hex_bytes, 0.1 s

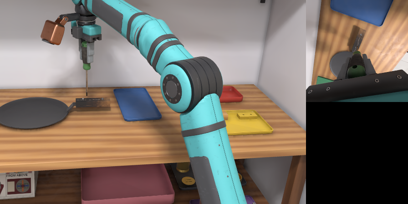R -208 423 1266, 0 100 2, 71 2 -71, 32. Camera 636, 2 42 91, 100 -6 0

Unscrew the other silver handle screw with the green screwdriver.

82380F8007FE7FEAA0CD1
